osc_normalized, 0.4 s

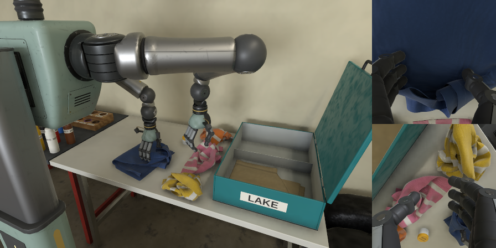R 406 -363 174, 0 -1 -100, -74 67 -1, 45, tips 0 -32 145, 23 31 147, 0 31 147, -23 31 147. L 460 -81 32, 0 0 -100, 100 -9 0, 90, tips 0 55 145, 23 -53 147, 0 -53 147, -23 -53 147. Base. Camera -393 -661 648, 83 38 -41, 41 -91 -1

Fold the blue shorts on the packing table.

[0.000, 0.000, 0.000, 0.000, 0.000, 0.000, 0.28, 0.000, 0.000, 0.000, 0.000, 0.000, 0.000, 0.000, 0.000, 0.000, 0.000, 0.000, 0.000, 0.003, -0.066, 0.008, 0.000, 0.000, 0.000, -0.95, 0.000, 0.081, 0.000, 0.000, -0.085, 0.002, 0.000, -0.079, 0.002, 0.000, -0.073, 0.002, 0.000, 0.000, 0.000]
